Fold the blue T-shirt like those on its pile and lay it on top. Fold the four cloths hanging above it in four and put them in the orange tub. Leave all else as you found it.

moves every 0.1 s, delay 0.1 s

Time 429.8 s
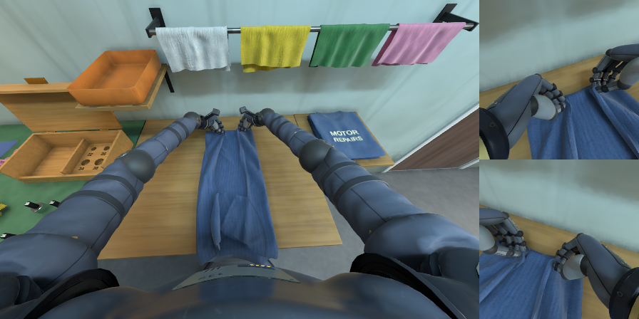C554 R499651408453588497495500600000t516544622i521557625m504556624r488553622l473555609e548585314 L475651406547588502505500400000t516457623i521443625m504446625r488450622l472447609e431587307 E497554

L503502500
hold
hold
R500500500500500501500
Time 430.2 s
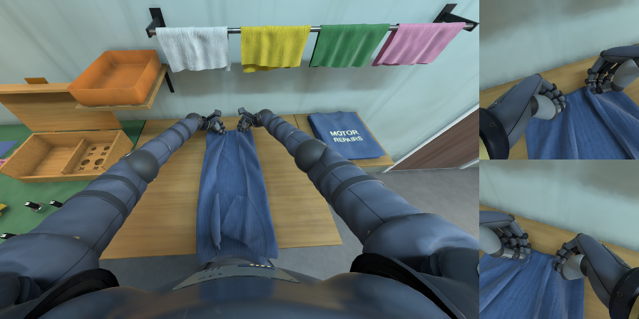C554 R498652408453588498495500600000t516544622i521557625m504556624r488553622l473555609e547584314 L476652406547588502505500400000t516457623i521443625m504446625r488450622l472447609e432587307 E497554

hold
hold
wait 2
R501500501501500499500 L500500501501500500500
R503500503502500499500 L499500503502500500500
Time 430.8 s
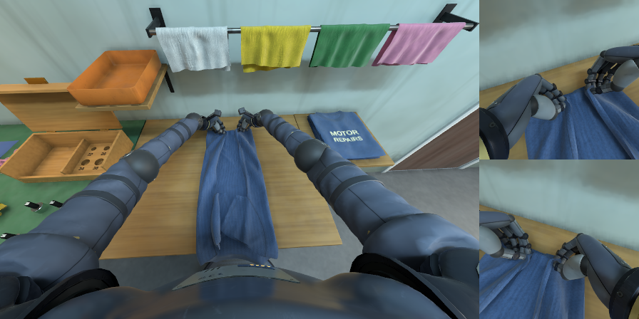C554 R498652408452588498495500600000t516544622i521557625m504556624r488553622l473555609e547584314 L476652406547588502505500400000t516457623i521443625m504446625r488450622l472447609e432587307 E497554

R505500505504500499500 L499501504503500501500
R506501507505500499500 L499501504504500502500
R506501507505500499500 L499502505505500503500
R505500507506501498500 L498502505504499502500
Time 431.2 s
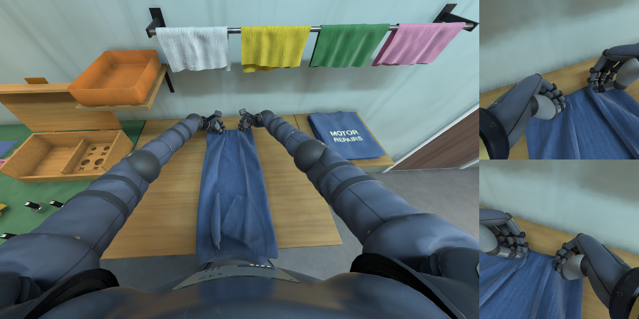C554 R500652410453588502495495600000t516544622i521557625m504556624r488553622l473555609e546584314 L476652408546589506505504400000t516457623i521443626m504446625r488450622l472447609e433587307 E497554

R505501506505501498500 L499501504504499502500
R505502505504500499500e487494501 L500501504503500502500
R503501504503500499500e488494501 L499501503503500501500
R502501502502500499500e496499500 L499500502
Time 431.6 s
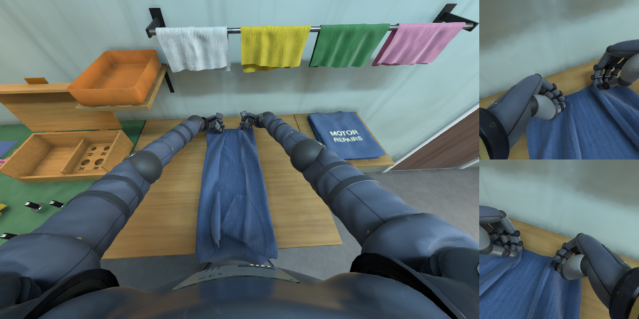C554 R502652413455589509495488599000t516544622i521557625m504556624r488553622l473555609e543583314 L475652410543590511505510401000t516457623i521443625m504446625r488451622l472447609e435587307 E497554

L499501501501500500500
hold
hold
hold
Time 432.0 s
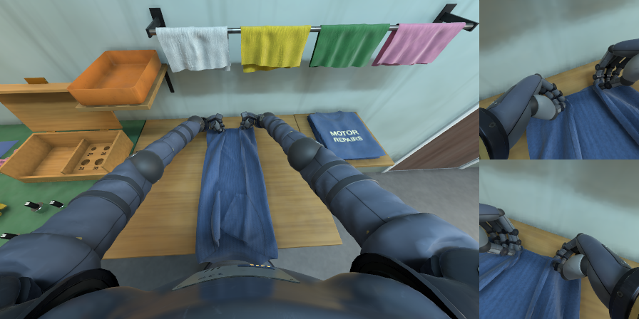C554 R503653414456589510495486599000t516544622i521557625m504556624r488553622l473555609e542583314 L475653410543589513505512401000t516457623i521443625m504446625r488451622l472447609e435588307 E497554

L500500500
hold
R503498502501500500500e511503499 L500501498t500491497i499508497
R504499498e530511498 L499502496t500494498i499507498m501501499
R502504491t501508497i500492497l500501500e534512497 L499503495t500495498i499506498r500498500
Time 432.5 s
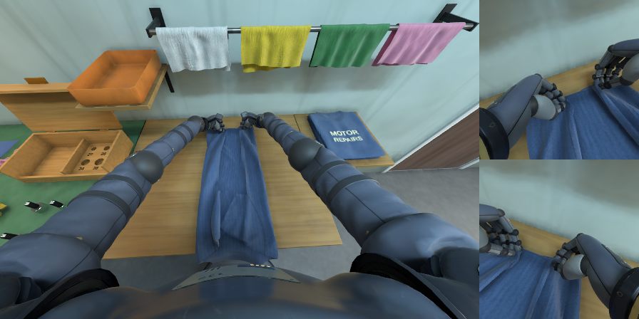C554 R503652414456589511495486599000t516544622i521557625m504556624r488553622l473555609e544583314 L475652410543589513505512401000t516457623i521443625m504446625r488451622l472447609e434588307 E497554

R500504492t500502500i500496499m500500501r500503500l500503500e519507497 Lt499500500i500503499m500499500r500495500l500497500
R499501497t499495502i500499500m500502501r500505500l500505500e505502499 Lt499505501i500500499m500497500r500492500l500493500
R499501499499500500500t499492502i500501500m500502501r500505500l500505500e501500500 Lt499507502i500498500m500497501r500492500
Rt499489502i500504500m500505501r500506500l500506500 Lt500510501i500494500m500494500r499490500l500492500
